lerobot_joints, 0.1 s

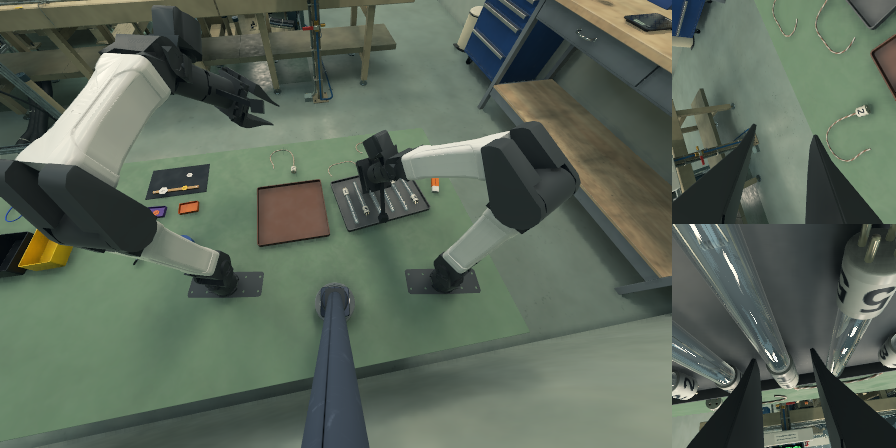R joints 33 3 132 10 100 13, 369 -123 17, 57 17 -80, -29 96 0, 40. L joints 7 -7 91 54 63 65, 396 146 282, 53 -52 -67, -50 44 -74, 42. Camera -95 -1 627, 48 -1 -88, -2 -100 0
{"right_j1.pos": 32.8, "right_j2.pos": 2.8, "right_j3.pos": 131.6, "right_j4.pos": 10.2, "right_j5.pos": 99.6, "right_j6.pos": 13.0, "right_grip.pos": 53, "left_j1.pos": 7.0, "left_j2.pos": -6.6, "left_j3.pos": 91.3, "left_j4.pos": 53.7, "left_j5.pos": 63.4, "left_j6.pos": 65.2, "left_grip.pos": 56}

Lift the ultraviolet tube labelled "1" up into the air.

{"right_j1.pos": 32.8, "right_j2.pos": 2.8, "right_j3.pos": 131.7, "right_j4.pos": 10.0, "right_j5.pos": 99.5, "right_j6.pos": 13.0, "right_grip.pos": 10, "left_j1.pos": 7.0, "left_j2.pos": -6.6, "left_j3.pos": 91.3, "left_j4.pos": 53.7, "left_j5.pos": 63.4, "left_j6.pos": 65.2, "left_grip.pos": 56}
